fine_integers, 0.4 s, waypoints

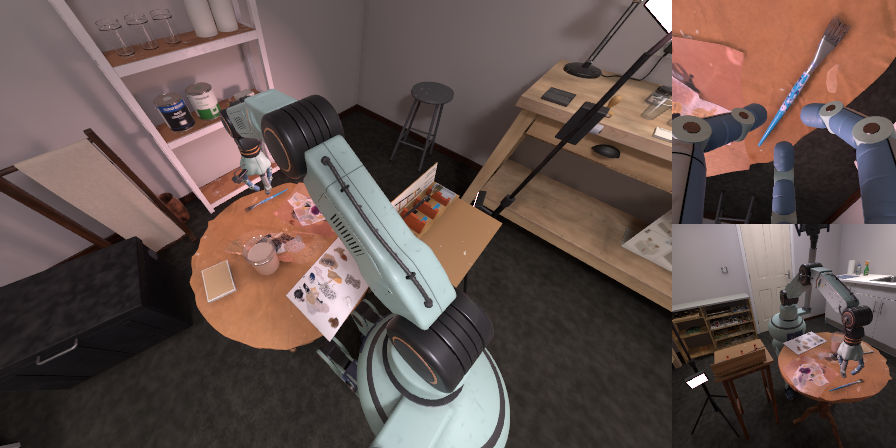R 617 -61 82, 0 0 -100, 99 -13 0, 32, tips 0 -24 147, 21 12 147, -20 12 147. Base. Head -45 55. Camera 30 159 665, 41 -40 -82, -71 -71 0
61681,-6091,8240,23580,20683,-24,3178,0,-2421,14684,2078,1193,14688,-2035,1176,14689,0,0,0,-7850,9613

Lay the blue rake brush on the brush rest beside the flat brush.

63068,-6302,1745,23751,20512,-49,3202,0,-2425,14681,2125,1175,14685,-2042,1186,14685,8,3,-1,-7834,9606
